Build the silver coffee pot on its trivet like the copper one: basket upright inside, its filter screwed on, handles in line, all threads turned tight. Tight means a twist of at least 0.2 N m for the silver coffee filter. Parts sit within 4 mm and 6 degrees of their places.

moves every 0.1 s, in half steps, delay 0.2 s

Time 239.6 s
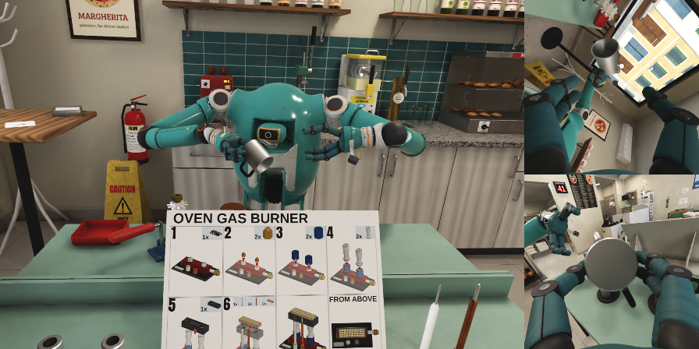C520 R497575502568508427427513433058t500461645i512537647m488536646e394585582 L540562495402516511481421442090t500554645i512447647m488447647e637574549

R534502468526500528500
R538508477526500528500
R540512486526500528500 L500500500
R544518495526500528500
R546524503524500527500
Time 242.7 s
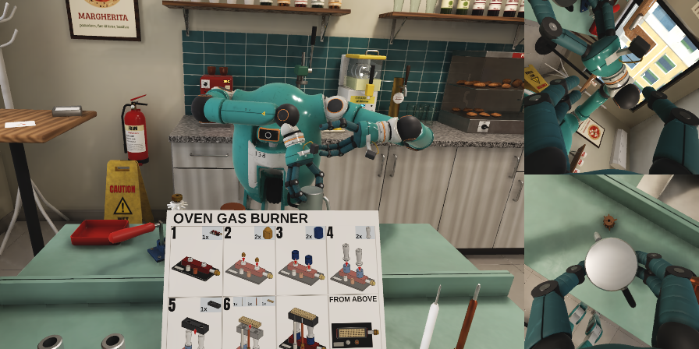C520 R539599479531587462422500438058t500461645i512537647m488536647e456549539 L548559494401516504485421440090t500554645i512447647m488447647e642571554

R500500500
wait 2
R500502500
R500506500
R500514500
R499518502e500502500
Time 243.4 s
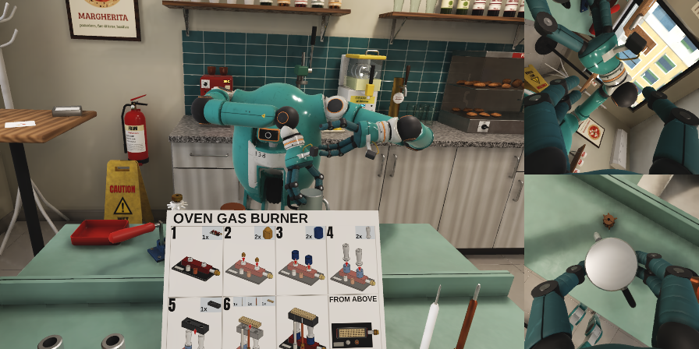C520 R539600479531587462421500438058t500461645i512537647m488536647e456551539 L548559494401516504485421440090t500554645i512447647m488447647e642571554

R499518502
R500514500t500514498i500489498m500488498
R500514500t500505500i500496500m500496500
R500510500t500499500i500501500m500501500
Rt500498500i500502500m500502500
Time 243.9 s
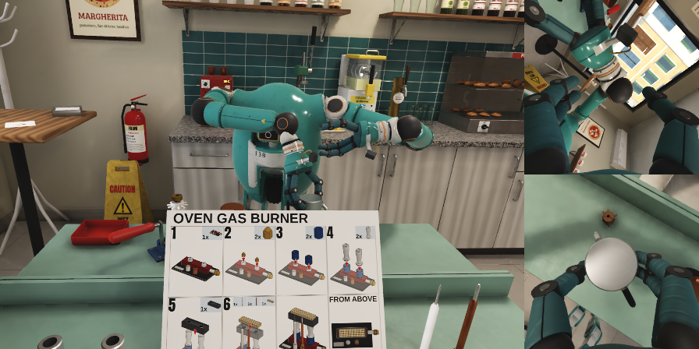C520 R539605479531587461421500438059t500461645i512537647m488536647e456552539 L548559494401516504485421440090t500554645i512447647m488447647e642571554

Rt500497500i500503500m500504500
Rt500497500i500504500m500504500
Rt500488500i500512500m500512500
Rt500490500m500512500
Rm500509500
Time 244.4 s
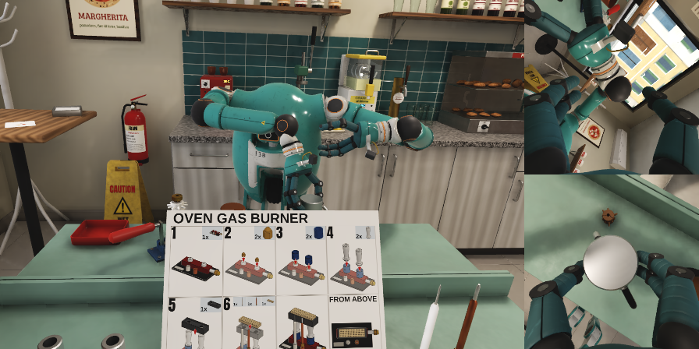C520 R539606479531587462421500438067t500457646i512541647m488541647e456553539 L548559494401516504485421440090t500554645i512447647m488447647e642571554

hold
R500498500
R495490504
R492478510
R487462516
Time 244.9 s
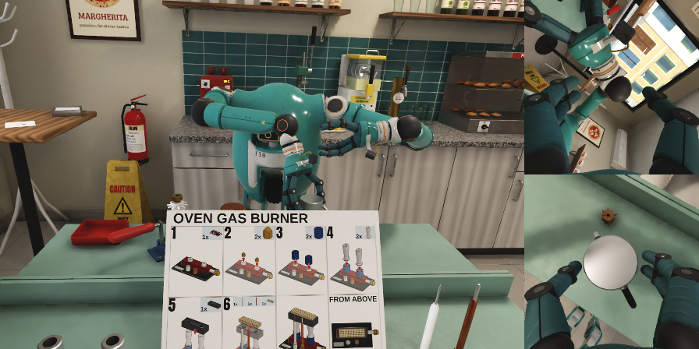C520 R539605479531587462421500438086t500448646i512551647m488551647e456553539 L548559494401516504485421440090t500554645i512447647m488447647e642571554

R484450521
R483438523
R483430523
R484424521e482452508
R487424520
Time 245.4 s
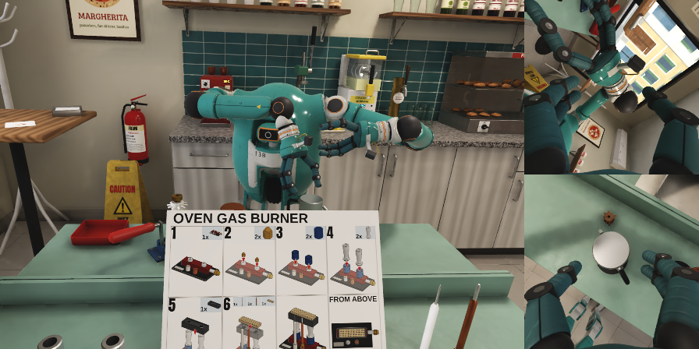C520 R535592484531587461421500438086t500447646i512551647m488551647e450547540 L548559494401516504485421440090t500554645i512447647m488447647e642571554

R489434517
R491452511
R497476505
hold
hold
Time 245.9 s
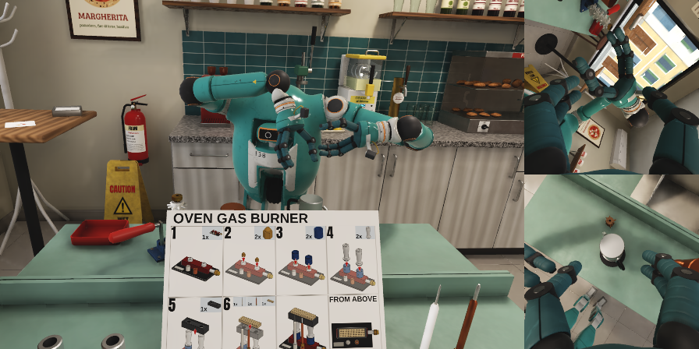C520 R532575489531587461421500438086t500447646i512551647m488551647e447536542 L548559494401516504485421440090t500554645i512447647m488447647e642571554

hold
hold
hold
hold
hold
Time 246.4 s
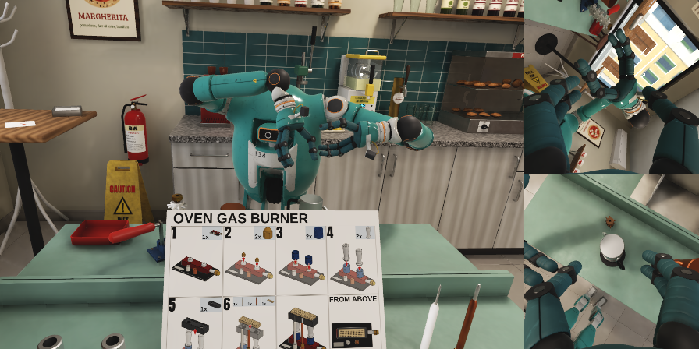C520 R532575489531587462421500438086t500447646i512551647m488551647e447536542 L548559494401516504485421440090t500554645i512447647m488447647e642571554

hold
hold
hold
hold
hold
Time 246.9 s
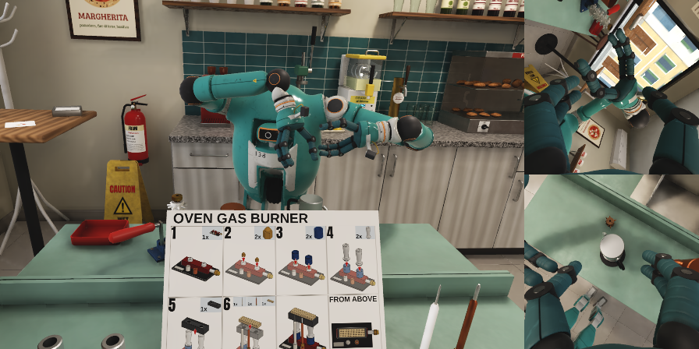C520 R532575489531587461421500438086t500447646i512551647m488551647e447536542 L548559494401516504485421440090t500554645i512447647m488447647e642571554

done
